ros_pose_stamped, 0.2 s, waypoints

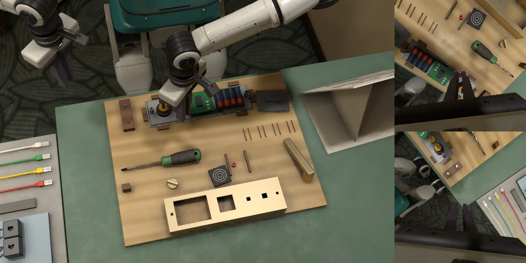R 298 -293 958, 0 0 -100, 71 -70 0, 14. L 394 -29 867, 2 0 -100, 71 -71 2, 11. Base. Camera 957 -140 1904, -43 12 -89, 21 98 3
right_pose: {position: {x: 0.2983, y: -0.2931, z: 0.9578}, orientation: {x: 0.923, y: 0.385, z: -0.002, w: 0.000}}
right_gripper: {position: 0.0144}
left_pose: {position: {x: 0.3935, y: -0.0294, z: 0.8674}, orientation: {x: 0.924, y: 0.383, z: 0.007, w: 0.005}}
left_gripper: {position: 0.0108}
base: {forward: 0.0000, left: 0.0000, turn_left: 0.000}

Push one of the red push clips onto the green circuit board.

right_pose: {position: {x: 0.2985, y: -0.2934, z: 0.9579}, orientation: {x: 0.923, y: 0.385, z: -0.002, w: 0.001}}
left_pose: {position: {x: 0.3779, y: -0.0110, z: 0.8704}, orientation: {x: 0.924, y: 0.383, z: 0.001, w: -0.002}}
left_gripper: {position: 0.0000}
